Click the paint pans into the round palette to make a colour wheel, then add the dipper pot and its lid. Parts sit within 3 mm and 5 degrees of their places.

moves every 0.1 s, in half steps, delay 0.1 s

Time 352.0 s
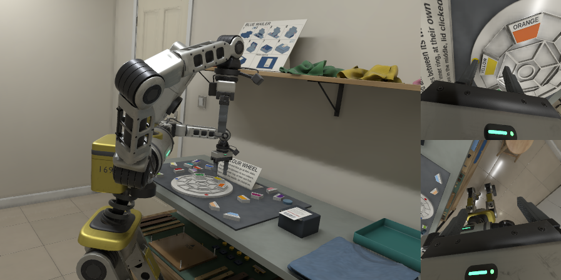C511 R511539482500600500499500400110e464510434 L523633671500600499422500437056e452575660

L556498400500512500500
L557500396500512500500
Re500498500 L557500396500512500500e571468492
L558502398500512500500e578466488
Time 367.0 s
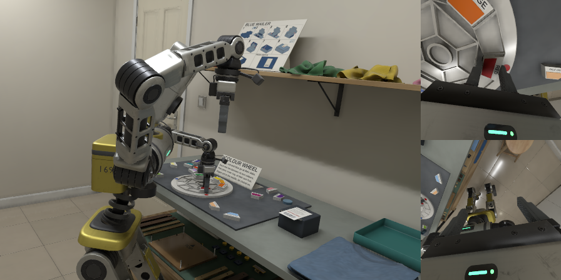C511 R511539482500600500499500400110e464510434 L504640634501600501518500402037e436579657

L499496498499500502510
L498496499499500502509
L500496500
hold
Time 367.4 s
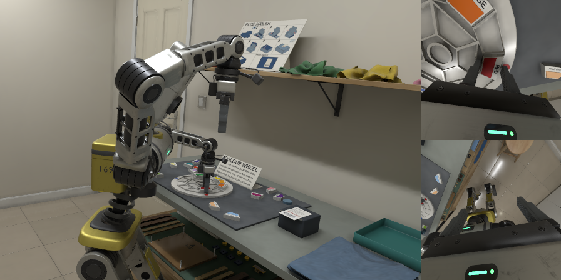C511 R511539482500600500499500400110e464510434 L504640633500600500518500402046e436579657

hold
hold
L498480501
L497460503500496500510
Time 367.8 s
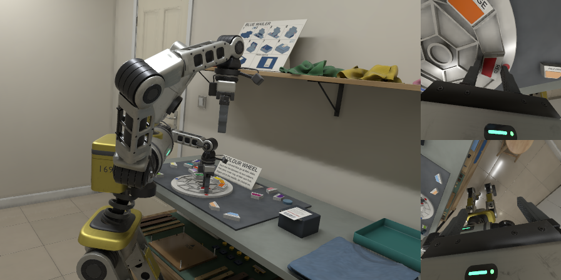C511 R511539482500600500499500400110e464510434 L504639633500600500518500402046e436579657

L485464513500484500500
L466480527500468500500
L442490544500446500500e426526469
L422494560500426500500e407530454
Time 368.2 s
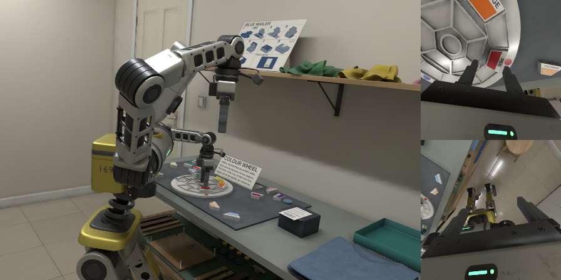C511 R511539482500600500499500400110e464510434 L498633638500600500535500406056e426582654

L411498568500416500500e400522444
L408500571500414500500e410494443
L409500573501414502500e422478446
L409500573501414502500e435472448
